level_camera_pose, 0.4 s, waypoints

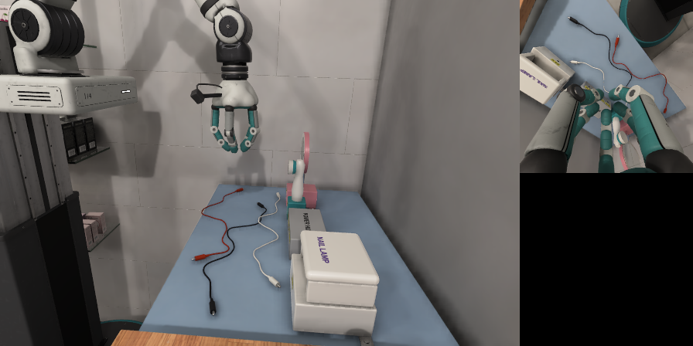R -49 165 690, 4 100 0, 22 -1 98, 23, tips 0 -20 147, 19 -6 147, 12 16 147, -12 16 146, -19 -6 146. Base. Camera 467, 1 32 95, 100 -4 0
R488541423504600500522499598023t500500500i500500500m500500500r500500500l500500500 B500500500

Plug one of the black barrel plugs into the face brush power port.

R492551430514599500561491579024t500501500
